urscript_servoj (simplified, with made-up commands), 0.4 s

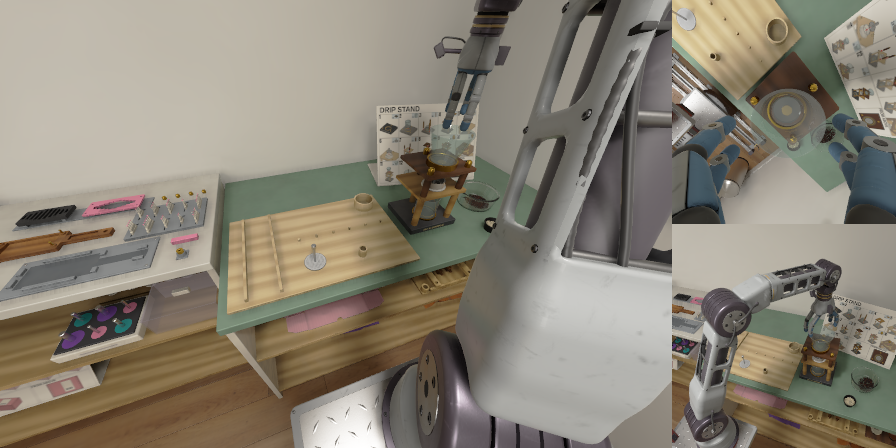R joints 33 20 79 1 82 8, 777 -298 1138, 0 1 -100, 76 -65 -1, 108, tips 19 -61 147, 18 62 147, -18 62 147, -18 -62 147. Torso joints 336. Head -18 43. Camera 315 164 1313, 70 -23 -68, -31 -95 0
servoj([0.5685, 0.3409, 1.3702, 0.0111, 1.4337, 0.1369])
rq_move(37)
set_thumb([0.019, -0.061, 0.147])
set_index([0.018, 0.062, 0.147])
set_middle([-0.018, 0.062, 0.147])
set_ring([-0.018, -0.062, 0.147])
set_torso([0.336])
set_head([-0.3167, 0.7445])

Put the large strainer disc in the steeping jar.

servoj([0.4185, 0.2159, 1.5482, -0.0569, 1.3962, 0.2986])
rq_move(89)
set_thumb([0.019, -0.051, 0.147])
set_index([0.018, 0.045, 0.147])
set_middle([-0.018, 0.045, 0.147])
set_ring([-0.018, -0.044, 0.147])
set_head([-0.3194, 0.7440])
